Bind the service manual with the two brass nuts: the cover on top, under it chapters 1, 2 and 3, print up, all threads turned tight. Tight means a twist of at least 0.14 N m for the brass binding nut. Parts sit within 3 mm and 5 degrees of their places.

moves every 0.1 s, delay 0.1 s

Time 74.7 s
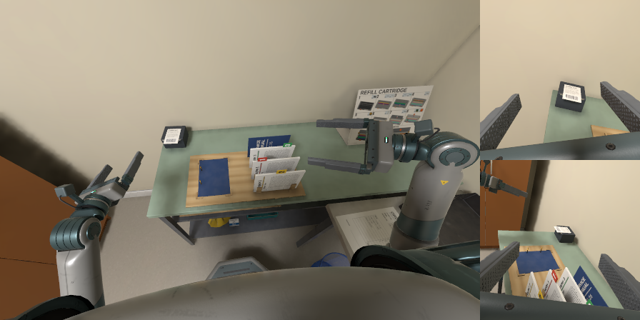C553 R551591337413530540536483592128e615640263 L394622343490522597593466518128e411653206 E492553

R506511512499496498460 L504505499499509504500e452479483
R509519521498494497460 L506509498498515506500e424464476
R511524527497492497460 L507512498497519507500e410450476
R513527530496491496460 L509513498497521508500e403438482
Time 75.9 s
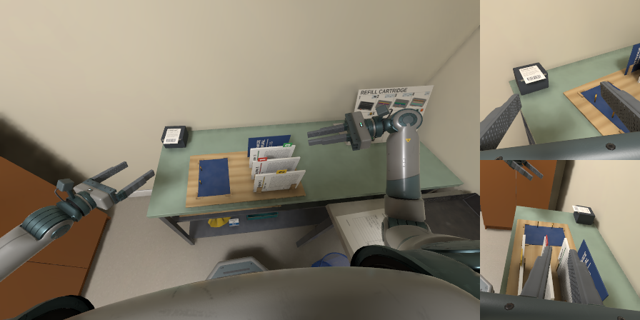C553 R562615363410542513510491599026e619632280 L402634342540534585592488461128e344596206 E492553

R506518514498496497500 L505507496498512505500
R504512509 L503504496498508503500
R502508506 L502503496498506502500
R501507505500499499500 L500502496499505502500
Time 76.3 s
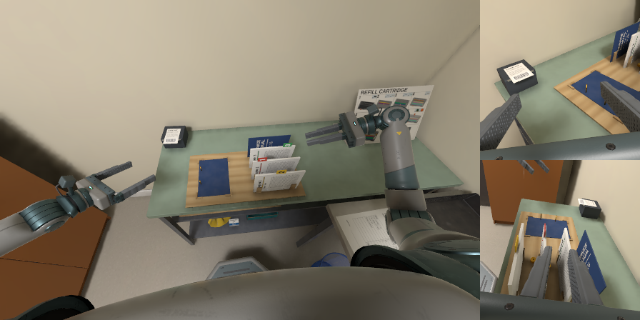C553 R564622367411544507505494600026e621627285 L404637341549538578586492450128e335578218 E492553

R501507505499498499500 L502502497499504502500
R501507505 L503502498499505502500
R502506505499498499500 L504502498499505502500
R502507505e503494506 L502502498499505502500
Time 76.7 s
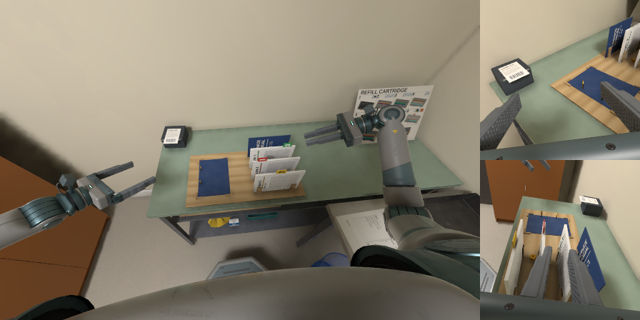C553 R564624370411545505503494600026e621627288 L404638341552540575583493445128e333572223 E492553

R502507505500498499500e505492506 L501502496499505502500
R502508505500498499500e506491506 L502503496499505502500
R502508506499498499500e504491508 L503503496500505502500
R502509507499498499500e502492509 L503505496499506503500
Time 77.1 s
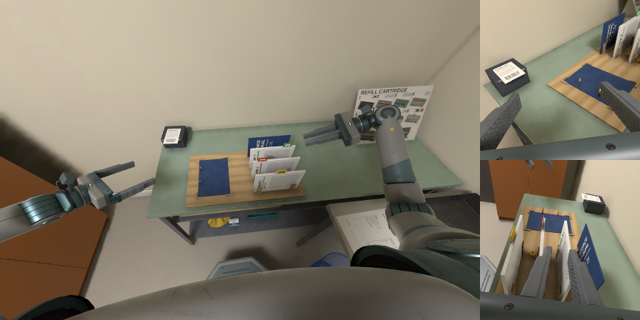C553 R565627372411546502500495600026e623624290 L405639340556542571580495440128e332566228 E492553

R501510507499498499500 L503505496499506503500
R501510507499498499500 L503504497499506503500
R501510506499498499500 L503504497499506503500
R502511507499498499500 L503505497499507503500
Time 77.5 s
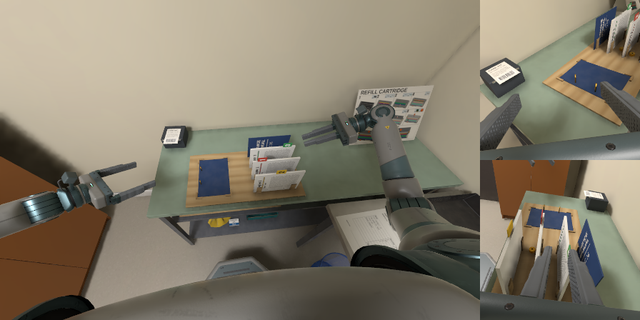C553 R565631374412547500498496600026e622622292 L405640340559544567576497435128e332564231 E492553

R502518511499496498500 L504507496498511504500
R502525517498495498500e494487525 L505510495497515506500
R501528519498494497500e494484528 L505512495497516507500
R502525517498495498500 L504511496497515506500
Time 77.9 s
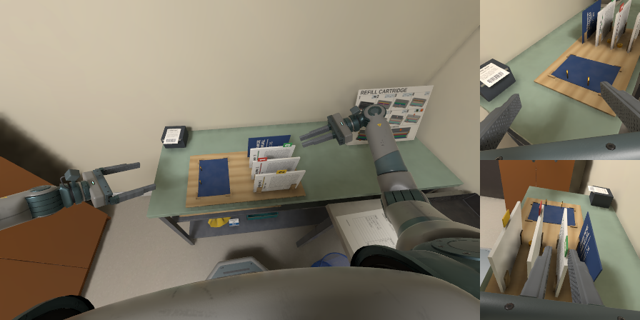C553 R565637379413548494493499600026e620621298 L407643339565548559568499426128e332561236 E492553

R502517510499497498500 L503508496498510504500
R501508504
L501500497
hold
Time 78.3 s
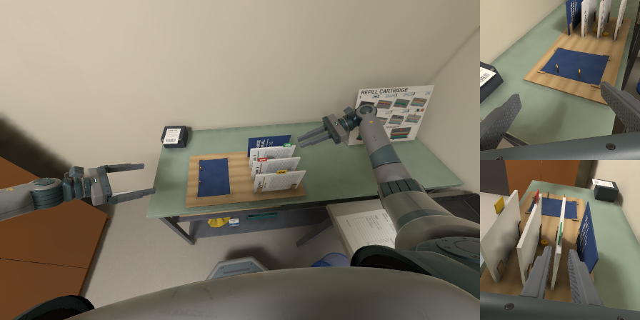C553 R566643382414550491489500599026e619617303 L408645337569553550559500419128e332559241 E492553

hold
hold
hold
hold
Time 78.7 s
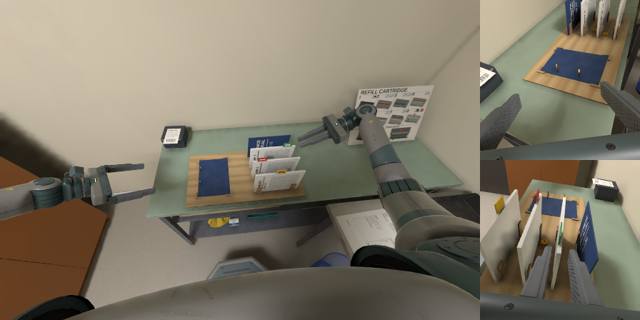C553 R566643382414550491489500599026e619617304 L407645338569553550559500419128e332559241 E492553

hold
R501498498 L501498498
hold
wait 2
R493508498
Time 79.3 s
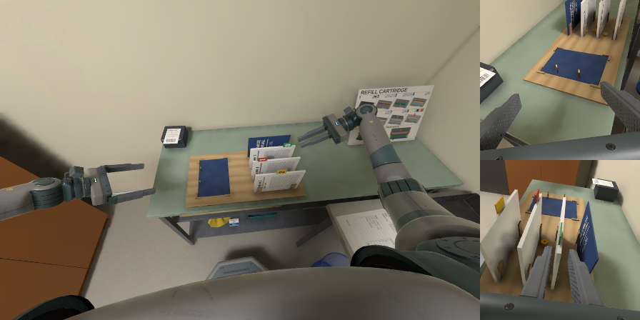C553 R566642382414550491489500599026e619617304 L408645337569553550559500419128e332559241 E492553

R486517497
R478524496
R475525496
R477522496
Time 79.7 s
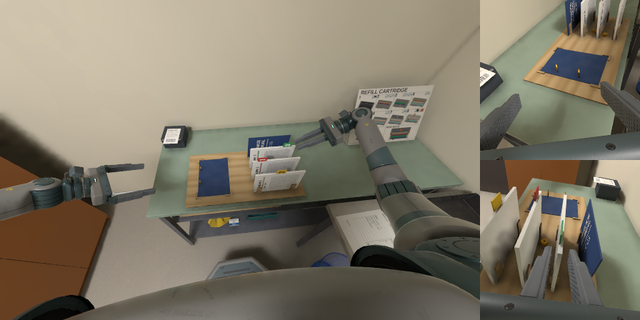C553 R562647382414550491489500599026e617619303 L408645337569553550559500419128e332559241 E492553

R482517497
R490510497
hold
hold
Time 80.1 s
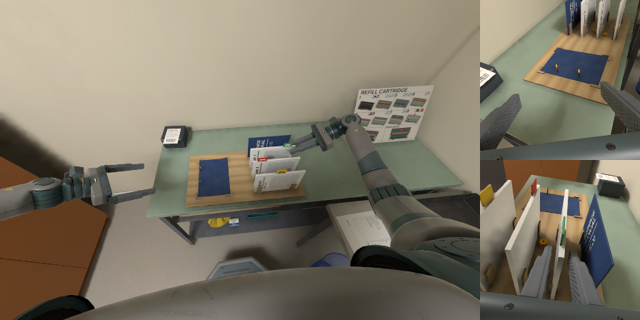C553 R555654381414550491489500599026e614623302 L408645337569553550559500419128e332559241 E492553

hold
hold
R500499499500500500474
hold
hold
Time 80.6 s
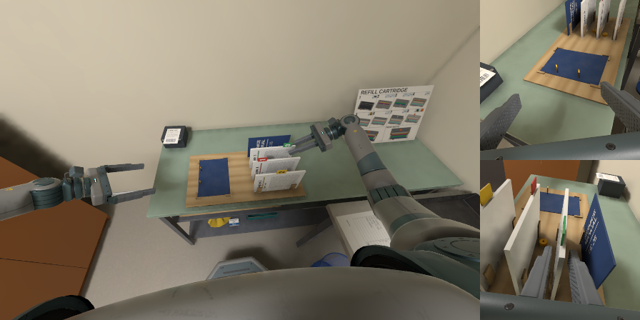C553 R555654381414550491489500599008e614623302 L408645337569553550559500419128e332559241 E492553

hold
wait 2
R500493499
R500483499
R500469500
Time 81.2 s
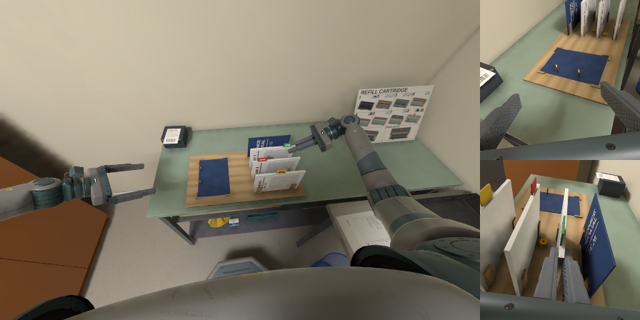C553 R555652381414551491489500599008e614623302 L408645337569553550559500419128e332559241 E492553

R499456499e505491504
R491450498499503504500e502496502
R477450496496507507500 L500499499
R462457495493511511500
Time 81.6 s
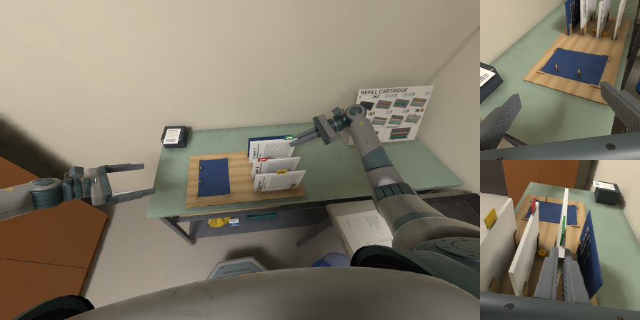C553 R552638381413549493492501600008e616621302 L408645337569553550559500419128e332559241 E492553

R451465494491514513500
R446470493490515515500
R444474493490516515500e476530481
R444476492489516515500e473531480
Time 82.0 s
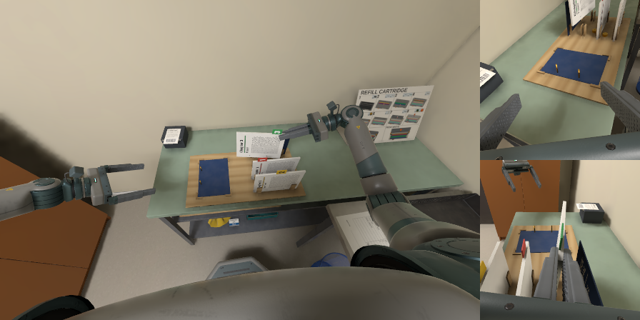C553 R535628379407535504508512599008e611629296 L408645337569553550559500419128e332559241 E492553

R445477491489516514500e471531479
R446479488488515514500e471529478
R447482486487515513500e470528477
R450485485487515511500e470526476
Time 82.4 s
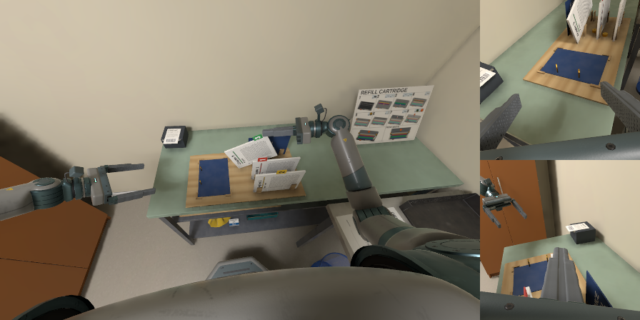C553 R519621377404524516522525594000e604636291 L408645338569553550559500419128e332559241 E492553

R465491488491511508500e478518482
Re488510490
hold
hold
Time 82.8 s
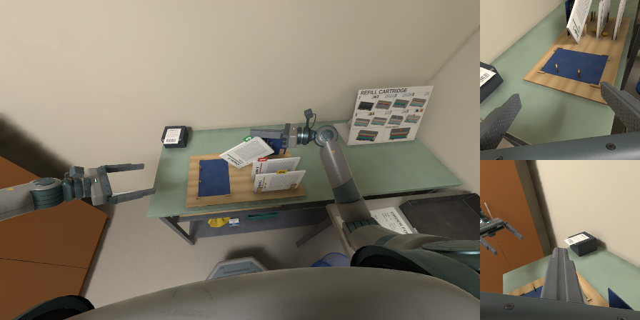C553 R508618374405517525530536588000e597643284 L408645338569553550559500419128e333559242 E492553

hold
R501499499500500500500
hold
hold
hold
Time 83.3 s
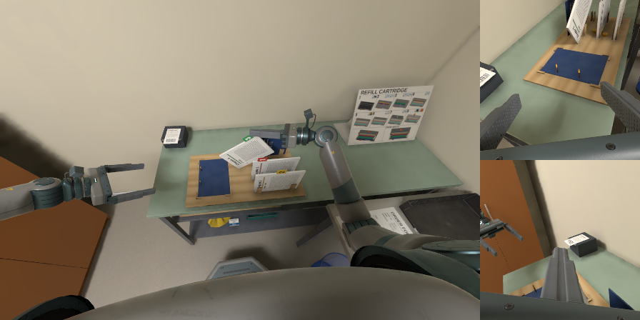C553 R508617373405517526530536588000e597644284 L408645338569553550559500419128e332559242 E492553

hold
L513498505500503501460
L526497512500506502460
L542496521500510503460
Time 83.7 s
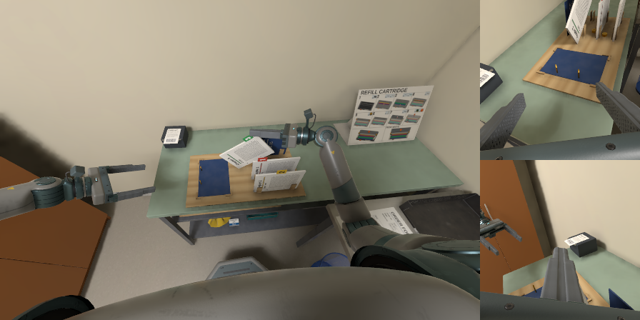C553 R508617373405517526530536588000e597643284 L411645339570553548557500418088e333559245 E492553

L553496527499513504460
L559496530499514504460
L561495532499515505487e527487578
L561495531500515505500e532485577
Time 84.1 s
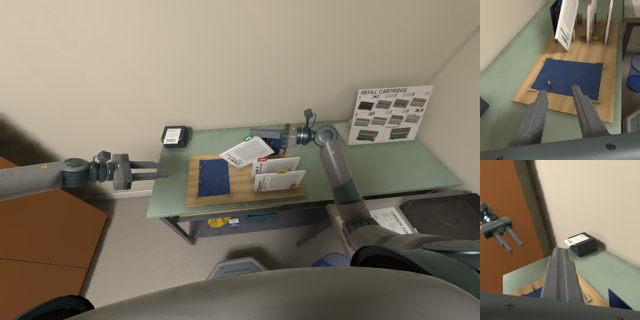C553 R508617373405517526530536588000e597643284 L428644349574557537544501410036e339557267 E492553

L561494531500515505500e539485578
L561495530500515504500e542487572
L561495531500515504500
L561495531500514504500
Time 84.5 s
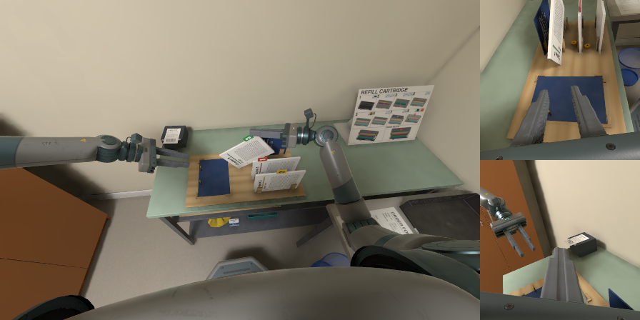C553 R508617373405517526530536588000e597643283 L448642359576560523527503404036e352552291 E492553

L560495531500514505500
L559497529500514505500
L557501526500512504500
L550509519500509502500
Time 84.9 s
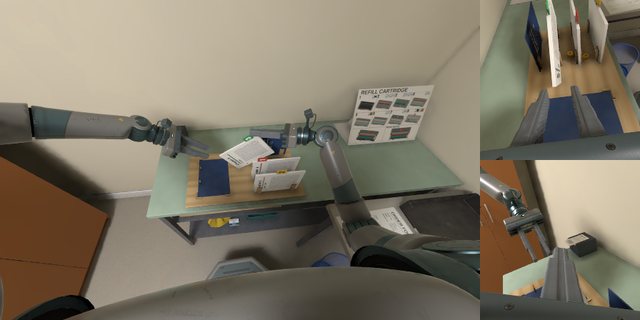C553 R508617373405517526530536588000e597643283 L468642369576564510511503401036e369550310 E492553

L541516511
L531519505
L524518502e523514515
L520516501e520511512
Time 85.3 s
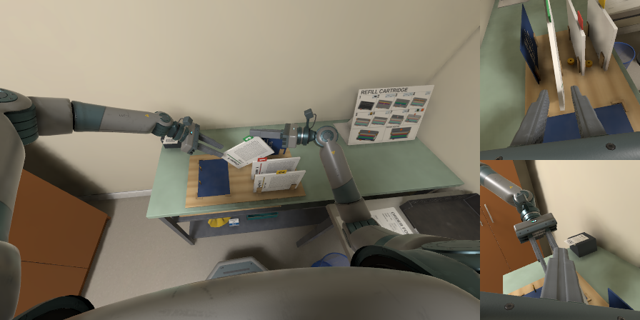C553 R508617373405517526530536588000e597643283 L479647372576565507506503400036e378554317 E492553

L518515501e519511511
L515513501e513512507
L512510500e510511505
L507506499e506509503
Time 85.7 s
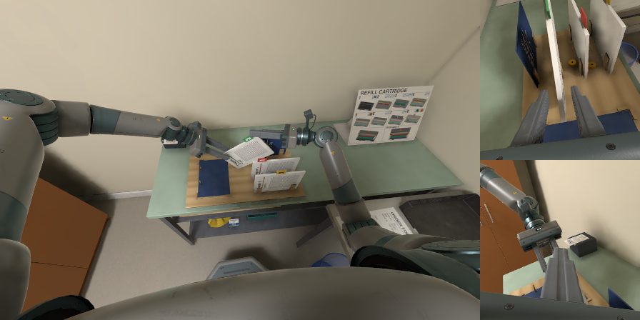C553 R508617373405516526530536588000e597643283 L485652373576565507506503400036e384558321 E492553

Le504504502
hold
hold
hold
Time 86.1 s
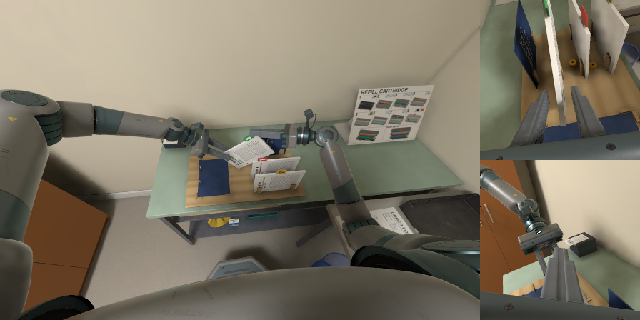C553 R508617373405517526530536588000e597643283 L486653373576565507507503400036e385559321 E492553

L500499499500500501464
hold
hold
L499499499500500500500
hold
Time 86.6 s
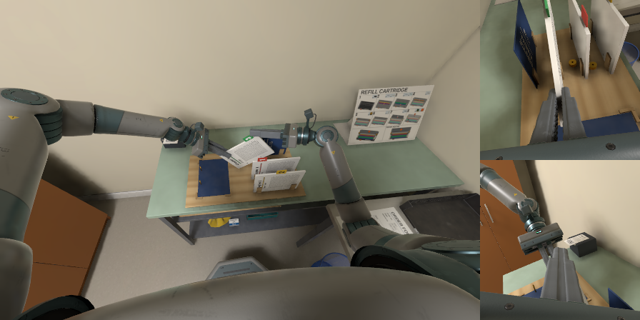C553 R508617373405517526530536588000e597643283 L486653373575565507507503400008e385558321 E492553

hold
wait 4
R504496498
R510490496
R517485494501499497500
